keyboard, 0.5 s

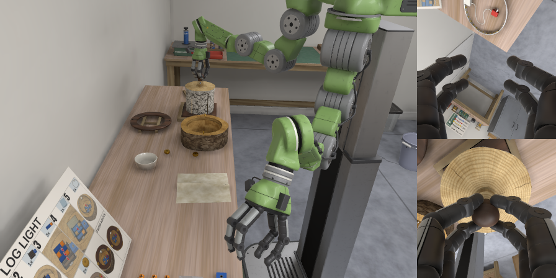R -26 565 1718, 1 100 0, 51 0 86, 7, tips 21 -11 144, 18 12 144, -18 11 144, -18 -13 145. L 101 526 492, -32 81 -50, 85 47 22, 51, tips 18 33 147, 18 -33 147, -18 -33 147, -18 33 147. Base. Camera 779, 1 48 88, 100 -3 0

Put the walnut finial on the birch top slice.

R> f9 x7
